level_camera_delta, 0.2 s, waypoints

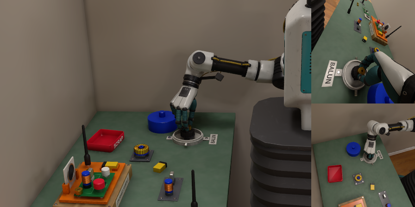R 63 774 1678, 0 100 0, -57 0 -82, 19, tips 15 30 124, 25 64 126, 6 64 125, -10 42 56, -22 42 51. Base. Camera 827, -2 38 93, 100 6 0

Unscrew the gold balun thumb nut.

R500500501499464500485t502518494i498489496m500490496r500501500l501500501 B500500500
